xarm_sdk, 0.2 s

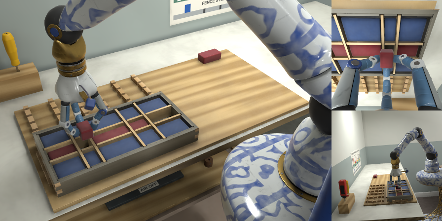R 449 362 897, 0 0 -100, 49 87 0, 25, tips 0 -24 146, 20 11 146, -13 7 144. Base. Camera -208 515 1427, 69 -40 -60, -50 -87 0
arm.set_servo_cartesian([448.8, 361.8, 896.7, -179.9, -0.1, 150.8])
arm.set_gripper_position(152)
arm.move_thumb(0.0, -23.7, 146.5)
arm.move_index(20.2, 11.5, 146.0)
arm.move_middle(-13.1, 7.5, 143.9)
base.move(0.0, 0.0, 0.0)

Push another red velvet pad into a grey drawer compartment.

arm.set_servo_cartesian([446.3, 368.4, 889.5, -180.3, -0.5, 150.3])
arm.set_gripper_position(62)
arm.move_thumb(0.0, -14.7, 143.0)
arm.move_index(12.2, 1.5, 141.5)
arm.move_middle(-11.6, 6.0, 143.4)
